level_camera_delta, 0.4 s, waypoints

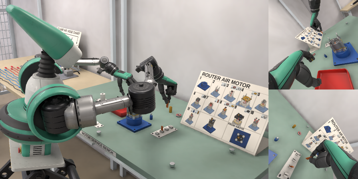R 165 556 1369, 13 98 -17, 78 0 62, 0, tips 15 40 125, 17 54 126, 7 44 66, -10 41 59, -21 40 53. L -24 599 1602, 32 94 -12, -86 34 38, 68, tips 15 -5 125, 24 -88 126, 6 -88 126, -10 -40 66, -21 -39 59. Base. Camera 722, 0 34 94, 100 -1 0

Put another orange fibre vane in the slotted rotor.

R500500500500500500500t500506498i501494498m500500500r500500500l500500500 L500500500t500500500i500500500m500500500r500500500l500500500 B497499513
